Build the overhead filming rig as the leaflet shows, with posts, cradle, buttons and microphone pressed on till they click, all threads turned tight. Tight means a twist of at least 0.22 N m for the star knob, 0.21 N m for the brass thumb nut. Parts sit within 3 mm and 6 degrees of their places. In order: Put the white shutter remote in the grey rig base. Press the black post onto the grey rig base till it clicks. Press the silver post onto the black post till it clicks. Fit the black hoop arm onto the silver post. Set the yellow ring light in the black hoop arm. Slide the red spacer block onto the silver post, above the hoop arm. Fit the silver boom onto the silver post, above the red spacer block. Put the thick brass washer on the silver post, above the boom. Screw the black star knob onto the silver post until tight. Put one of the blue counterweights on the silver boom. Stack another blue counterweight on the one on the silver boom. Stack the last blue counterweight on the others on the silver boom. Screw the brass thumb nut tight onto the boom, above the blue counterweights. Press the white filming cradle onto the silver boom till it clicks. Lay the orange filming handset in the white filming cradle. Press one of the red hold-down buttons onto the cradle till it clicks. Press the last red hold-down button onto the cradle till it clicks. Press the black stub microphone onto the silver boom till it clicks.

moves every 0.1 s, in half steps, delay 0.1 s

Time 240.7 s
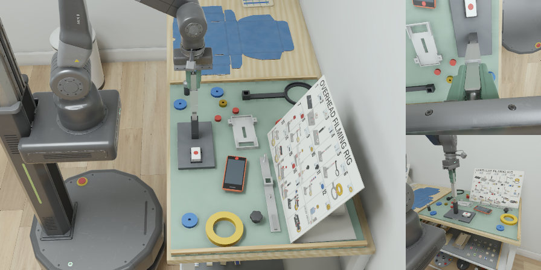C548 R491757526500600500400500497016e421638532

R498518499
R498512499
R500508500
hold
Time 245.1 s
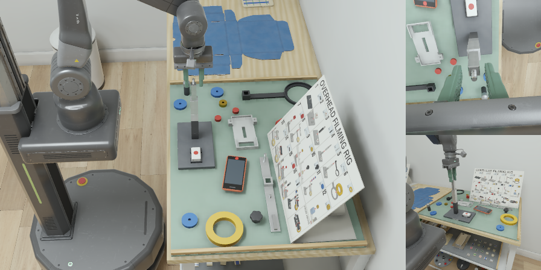C548 R491753527500600500400500497032e420638532

R504446505500502500500
R525470528500510500500
R549498556500520500500
R564522570500536500500
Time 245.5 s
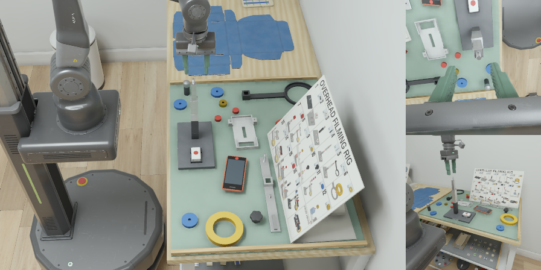C548 R495745531501600500400501502048e415637532

R567536573500550500500
R564544570500558500500
R561552568500560500500
R558560564501562498500
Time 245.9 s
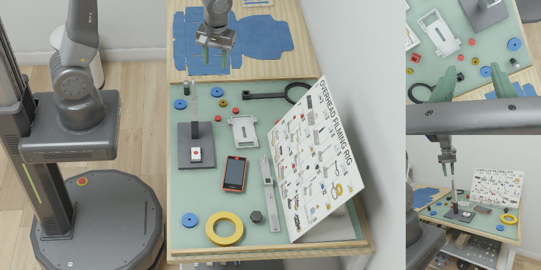C548 R510753547500600499408500540048e431641539

R554566559501562498500
R552570556501560498500
R549574553501560498500
R545578551501562498500
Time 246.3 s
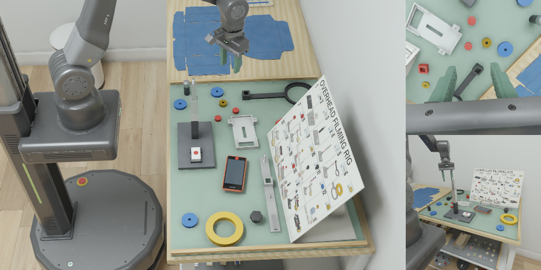C548 R522768560500600499436500577048e449650548

R542580549501562498500
R541582546501558498500
R540582545501554498500
R534580539501542498500
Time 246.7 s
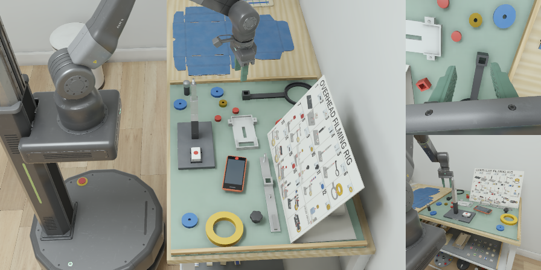C548 R532786571500600500476500597048e464662558

R527572532501528498500
R518552519501514498500
R509532508
R503514502
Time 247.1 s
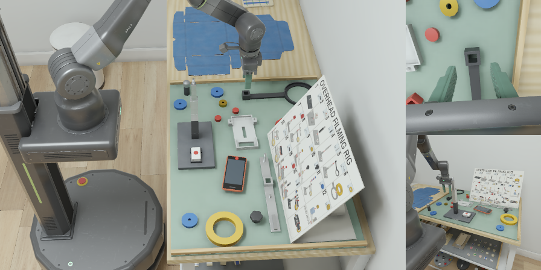C548 R538801577500600500494500600048e474674565

hold
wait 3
R497498498
R498496496
R498496496
